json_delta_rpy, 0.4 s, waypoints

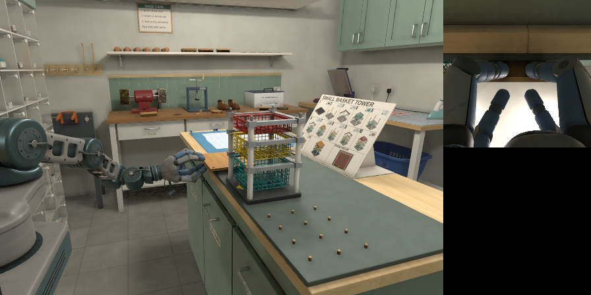R 609 -467 31, 7 -99 14, 70 15 70, 40, tips 0 -29 157, 29 0 157, 0 29 157, -29 0 157. Base. Camera -477 -302 391, 94 -22 -26, -23 -97 -1

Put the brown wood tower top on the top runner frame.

{"arm": {"position": {"x": 1.4, "y": -13.1, "z": 0.0}, "rotation": {"roll": 0.1, "pitch": 0.1, "yaw": 0.2}, "thumb": {"thumb_x": 0.0, "thumb_y": 0.5, "thumb_z": -0.1}, "index": {"index_x": 0.3, "index_y": 0.0, "index_z": -0.2}, "middle": {"middle_x": 0.0, "middle_y": 0.2, "middle_z": 0.0}, "ring": {"ring_x": -0.3, "ring_y": 0.0, "ring_z": 0.1}}}
